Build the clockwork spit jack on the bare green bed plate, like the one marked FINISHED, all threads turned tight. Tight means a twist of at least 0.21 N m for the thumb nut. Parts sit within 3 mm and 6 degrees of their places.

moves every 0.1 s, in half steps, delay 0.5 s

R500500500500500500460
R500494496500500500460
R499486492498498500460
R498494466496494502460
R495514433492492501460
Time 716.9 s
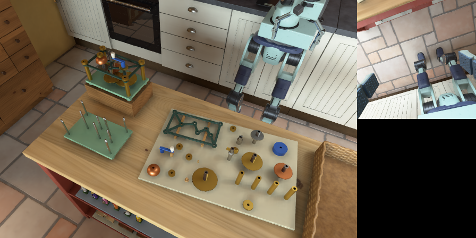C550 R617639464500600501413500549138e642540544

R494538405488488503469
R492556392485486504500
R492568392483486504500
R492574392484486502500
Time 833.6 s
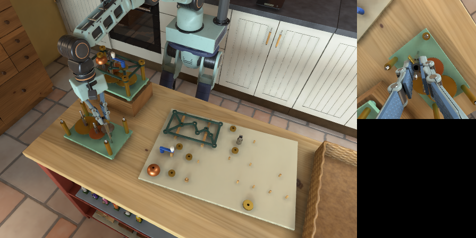C550 R434673394509599491424501435014e474593475

R500560500
R500540500
R500522500
R500508500
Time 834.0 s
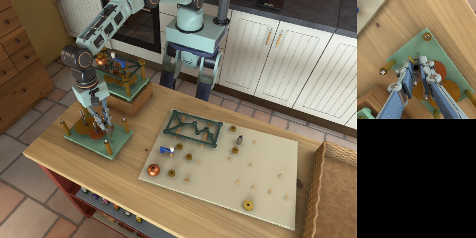C550 R434683394509599491424501435014e473595475

hold
hold
R500506500500500500511
hold
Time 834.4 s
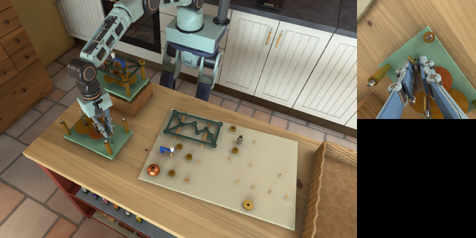C550 R434694394509599491424501435014e472599473

hold
hold
R500486500
R500464500
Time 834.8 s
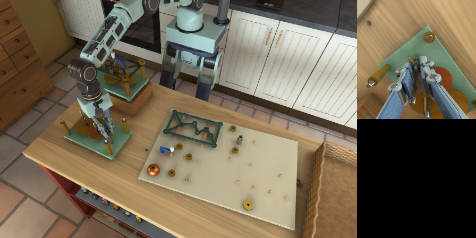C550 R434694394509599491424501435015e472600473

R506446501
R518440504502502500500
R545448511504508500500
R582466519504514500500
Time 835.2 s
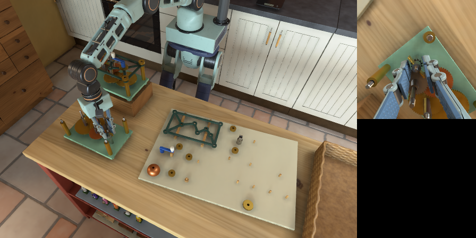C550 R434695395509599491424501435025e472600473

R608486526504518500500e571418516
R618498527506518501500e577430512
R620508527506520501500
R618514527506520503500
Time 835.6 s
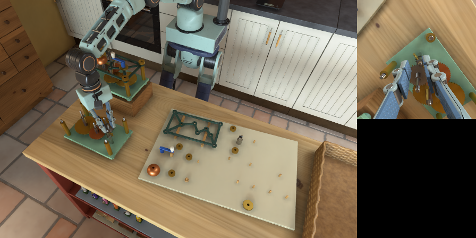C550 R439682395509599492422502437025e476590475

R618518527506518503500
R614522527506518501500
R612526526506518501500
R614530525506518501500
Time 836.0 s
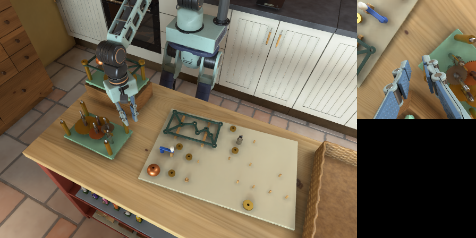C550 R464681401507600494414502449025e492574479

R614534525504518502500
R610540526504518502500
R604546523504518500500
R592556520504516500500
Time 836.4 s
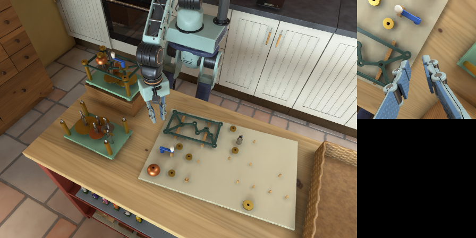C550 R486685406504600497408502460025e503568481

R569554516504510500500
R533536508502504500500
R512520503
hold
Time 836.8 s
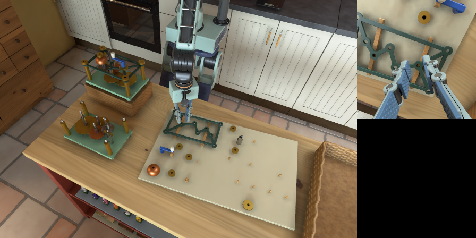C550 R514694412502600499403501475025e520567480

hold
hold
R498510500498502500500
R496520500
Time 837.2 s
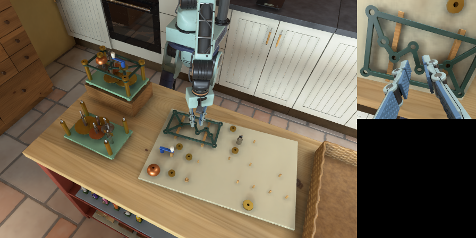C550 R523703414501600501402501480025e525570477

R496526500
R500526498
R500516498
hold
hold
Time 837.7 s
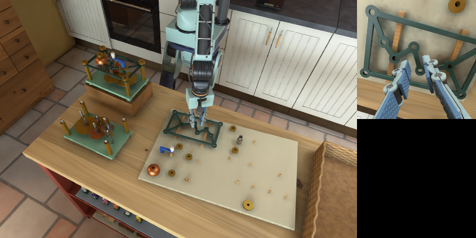C550 R523705414501600501402501481025e525572476

R500500502500500500475
hold
R500500500
hold
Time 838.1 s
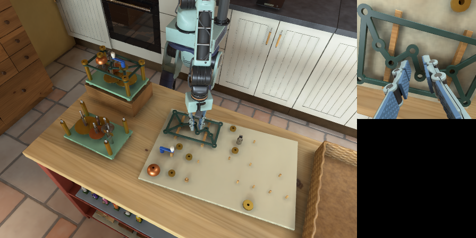C550 R523709414501600501402501481025e525574474

hold
hold
hold
hold
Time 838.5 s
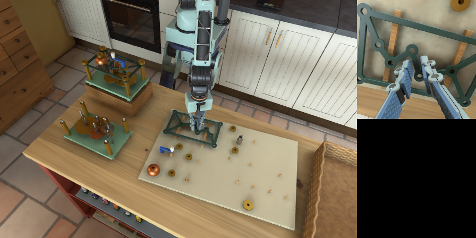C550 R523709414501600500402501481010e525574474

R500476500
R498450498
R483424492
R463410486
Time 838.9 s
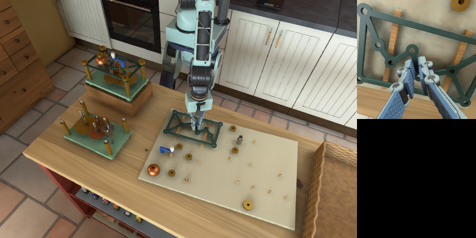C550 R523709414501600501402501481010e525574474

R434414477500502502500
R413426468500504502500e471488509
R401440465500504500500e464502498
R395450466500504500500
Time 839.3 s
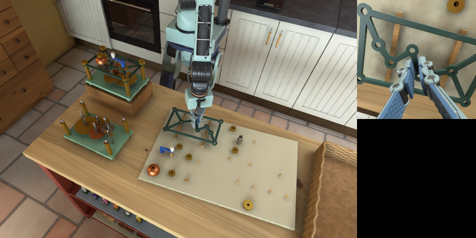C550 R523702414501600501402501481010e525571476

R389456470498504502500
R386460471498504502500
R388466480500504500500
R383468483500506502500
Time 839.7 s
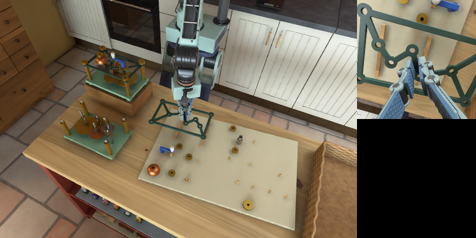C550 R507685408501600501402501483010e519566481

R382472491498506502500
R383476499498504502500
R381482505498504502500
R378486511500504502500
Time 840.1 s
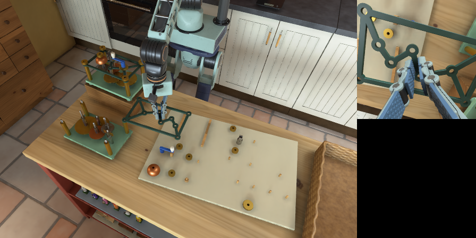C550 R479675401502600501401502486010e505570478

R381492517500504502500
R383498519500506502500
R395510519
R407520518500504502500
